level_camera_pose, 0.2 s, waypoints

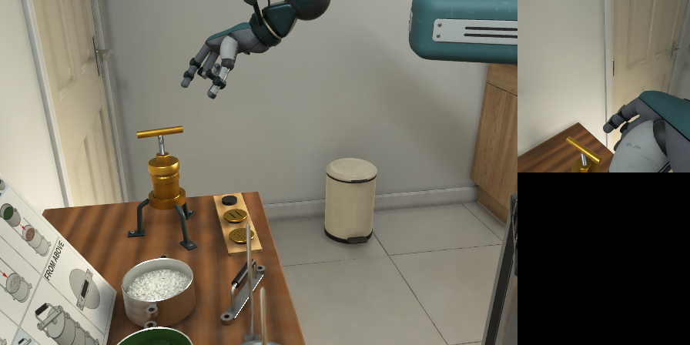R -109 219 859, -54 75 -39, -59 0 81, 53, tips 15 0 124, 15 93 126, 6 43 74. Base. Camera 1371, -1 41 91, 100 3 0
R473555465446575461441500581053t500500500i500500500m500500500 B500500500

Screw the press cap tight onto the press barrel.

done
